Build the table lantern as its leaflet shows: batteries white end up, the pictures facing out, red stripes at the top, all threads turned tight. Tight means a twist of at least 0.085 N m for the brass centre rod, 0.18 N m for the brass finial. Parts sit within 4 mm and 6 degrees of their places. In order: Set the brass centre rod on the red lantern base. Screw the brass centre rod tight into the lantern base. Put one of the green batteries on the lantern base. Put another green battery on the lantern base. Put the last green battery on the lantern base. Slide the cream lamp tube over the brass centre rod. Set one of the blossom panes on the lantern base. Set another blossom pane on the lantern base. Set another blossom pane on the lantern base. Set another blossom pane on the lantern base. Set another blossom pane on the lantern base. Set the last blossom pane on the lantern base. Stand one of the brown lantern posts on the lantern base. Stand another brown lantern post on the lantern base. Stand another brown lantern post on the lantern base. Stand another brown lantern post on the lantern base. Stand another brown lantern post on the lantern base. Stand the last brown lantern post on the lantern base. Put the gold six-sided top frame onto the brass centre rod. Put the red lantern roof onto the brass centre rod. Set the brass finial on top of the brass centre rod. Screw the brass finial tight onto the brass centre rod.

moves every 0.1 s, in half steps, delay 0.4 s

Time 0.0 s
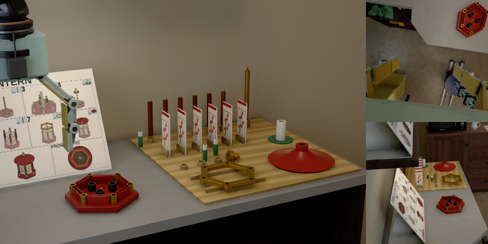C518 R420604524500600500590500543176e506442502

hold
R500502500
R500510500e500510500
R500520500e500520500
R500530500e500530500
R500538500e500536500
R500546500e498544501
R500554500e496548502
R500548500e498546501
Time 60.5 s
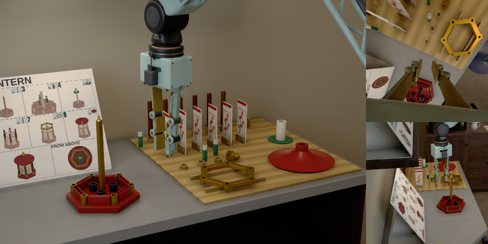C518 R489638635498600499572501430036e554487561

R565504567504434498500
R553508557503444496500
R535512536503464496500
R518512518504482498500
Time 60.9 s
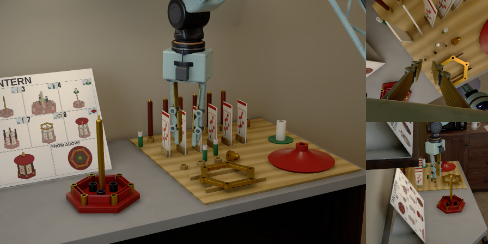C518 R505638652499600499598501482036e563490571

hold
R500502500
hold
hold
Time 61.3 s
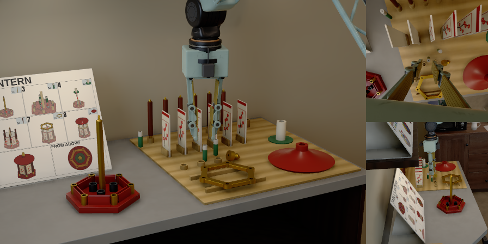C518 R515640662499600499599501516036e567493577

hold
R499516498500500500490
R498534496
R497546499
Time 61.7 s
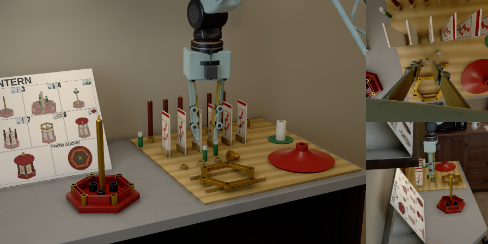C518 R515640662499600500598501518036e567493576

R497540499
R500524500
hold
R500498500
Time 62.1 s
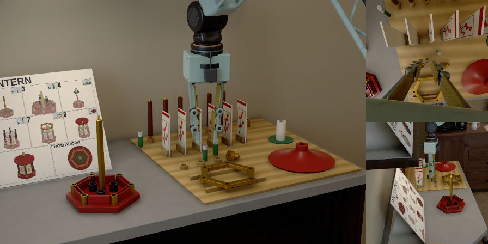C518 R515645662500600500598500517026e565495578

hold
R500500500500500500474
hold
hold
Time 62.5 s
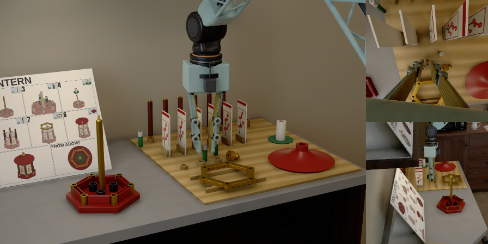C518 R515649662500600500598500517026e564496579

hold
hold
hold
hold
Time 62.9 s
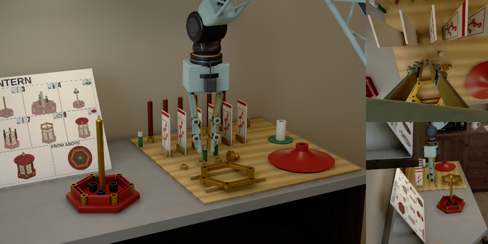C518 R515649662500600500598500517014e564496579

hold
R500490500
R497478499500498500500
R489456490500488500500
R475446476500476500500
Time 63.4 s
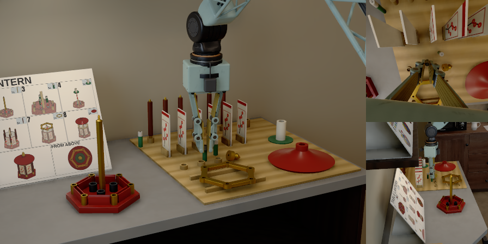C518 R515649662500600500598500517012e564496579

R448454452499450498500
R423476430499426498500
R407490416499412498500
R405492412499410498500
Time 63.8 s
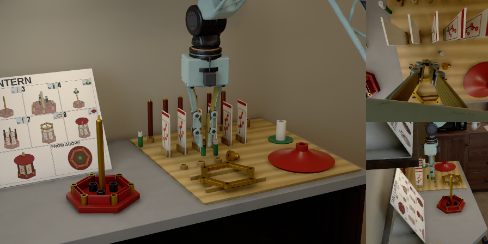C518 R513641659499600500597501526012e565492575

R405492412498408501500
R406494414498408501500
R406492414496408502500
R406492414496410502500
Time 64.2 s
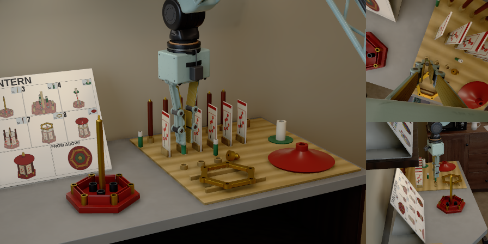C518 R495637643501600501566499575012e556489565

R406494414496412502500
R407496416496414502500
R417508429497430504500
R431520444497452504500
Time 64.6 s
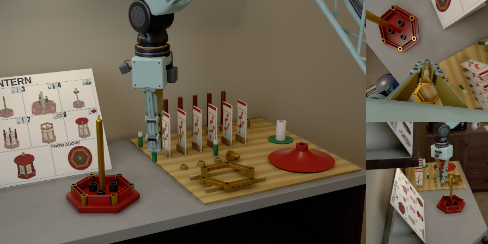C518 R476636626501600501505499600012e546488555

R452526465497474504500
R471522481
R488512494499498503500
R497504499
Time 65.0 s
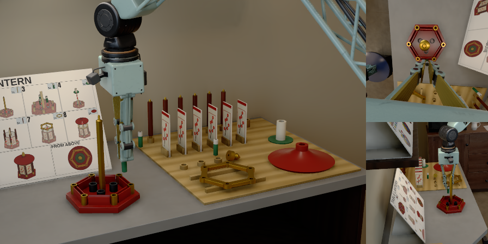C518 R459637610501600501455500589012e537490547

hold
hold
hold
hold
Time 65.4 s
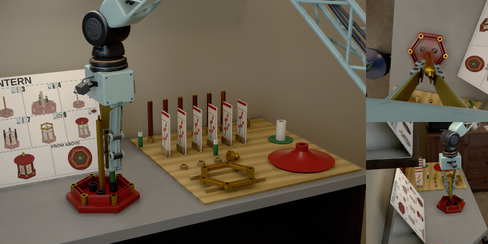C518 R455640608500600500451500587012e534492547

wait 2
R502502499
R503506501
R501510502
R500510500
R499510498
R500510500
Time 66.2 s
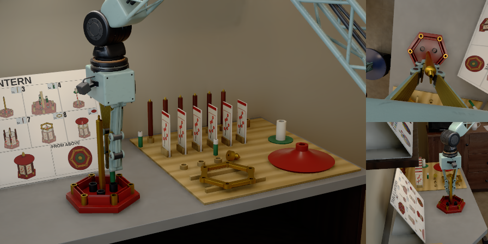C518 R455640607500600500451500587012e534492547

R500512500
R500512500
R500510500
R500510500
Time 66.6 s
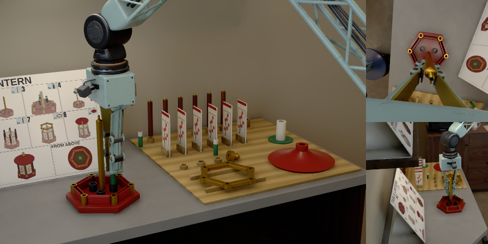C518 R455642607500600500451500587012e533493548

R500510500
R500510500
R500508500
R500506500
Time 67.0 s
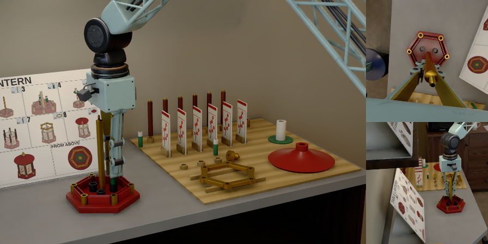C518 R455645608500600500451500587012e533494548

hold
hold
R500500500
hold
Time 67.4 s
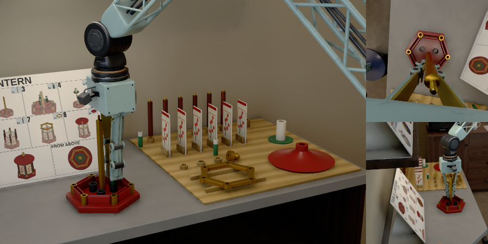C518 R455647608500600500451500587012e532495549

hold
hold
R500500500500500500524
hold
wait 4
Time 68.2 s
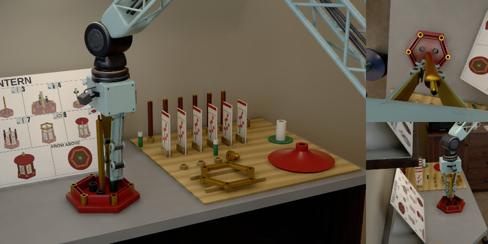C518 R455647608500600500451500587012e532495549

R500494500
R500478500
R507462506
R526450518500502500500
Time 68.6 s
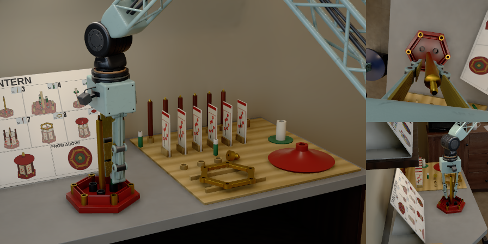C518 R455647608500600500451500587037e532495549

R539454546500518500500
R537468582498548501500
R523490613497576499500
R513506631497592499500
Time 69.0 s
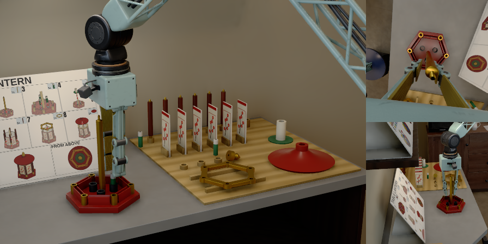C518 R457640609500600501452499587037e536491548

R508506633500598500500
R509508635502600499500
R508508633504598498500
R507508632504594500500
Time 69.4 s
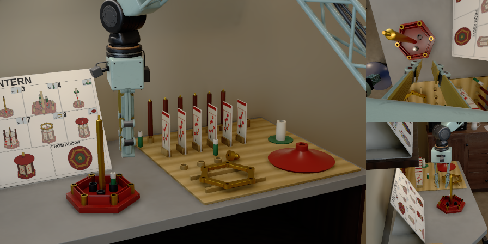C518 R463636630500600499497501600037e539496559

R508508629504594500500
R508508629504594500500
R507510627504592500500
R507510618504586500500
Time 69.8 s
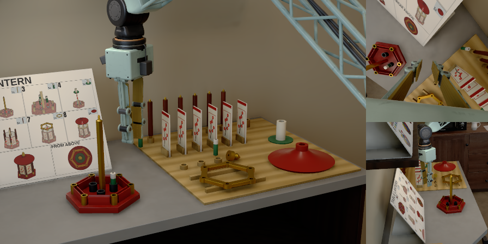C518 R464636657500600498562501579037e538511576

R506512601504574500500
R502518570505550502500
R499518540505528502500
R500512518504512500500
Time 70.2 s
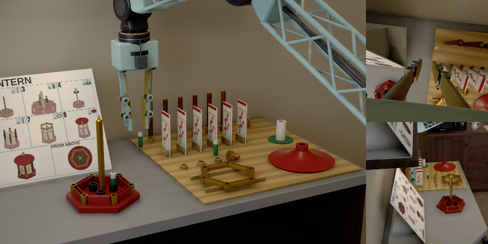C518 R466637682501600498597500525037e537531592

R498506505503504501500
hold
hold
R498500501
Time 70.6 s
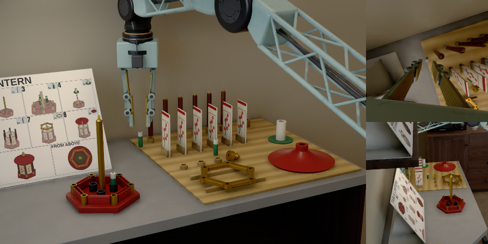C518 R467640693500600499600500499037e536543599

hold
hold
hold
R500518500500500500490
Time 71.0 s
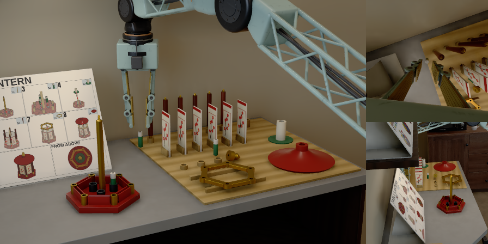C518 R466640692500600500600500499037e536542598

R501534497
R501548497
R499540498
R500526500
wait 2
